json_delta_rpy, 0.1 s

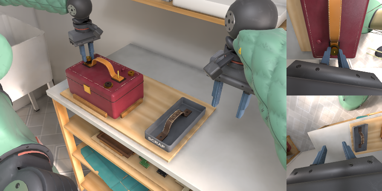R 503 -381 312, 0 0 -100, -16 99 0, 50. L 494 252 172, 0 1 -100, -100 6 0, 23. Camera 61 -595 708, 51 59 -63, 75 -66 -1

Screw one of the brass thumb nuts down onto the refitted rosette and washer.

{"left": {"position": {"x": -0.5, "y": -0.3, "z": -0.3}, "rotation": {"roll": 0.0, "pitch": 0.1, "yaw": -9.2}, "grip": 0.00}}
